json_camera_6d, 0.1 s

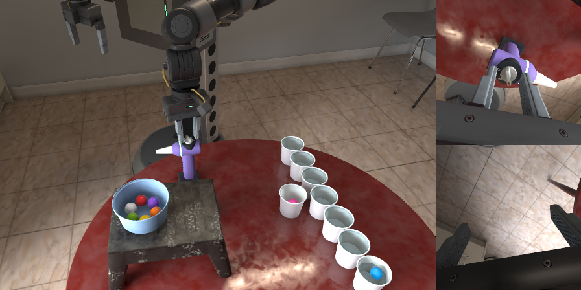R -381 -299 1037, 0 77 64, 85 34 -40, 110. L -78 -25 923, 0 77 64, -93 24 -29, 32. Camera 734, 0 -77 -64
{"right": {"position": [-0.381, -0.299, 1.037], "rotation": [0.523, -0.548, 0.653, 0.853, 0.337, -0.400], "gripper": 0.110}, "left": {"position": [-0.078, -0.025, 0.923], "rotation": [0.379, 0.595, -0.708, -0.925, 0.241, -0.293], "gripper": 0.032}}

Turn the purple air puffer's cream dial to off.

{"right": {"position": [-0.381, -0.300, 1.037], "rotation": [0.523, -0.547, 0.654, 0.852, 0.336, -0.400], "gripper": 0.110}, "left": {"position": [-0.078, -0.025, 0.924], "rotation": [0.666, 0.480, -0.570, -0.746, 0.426, -0.513], "gripper": 0.032}}
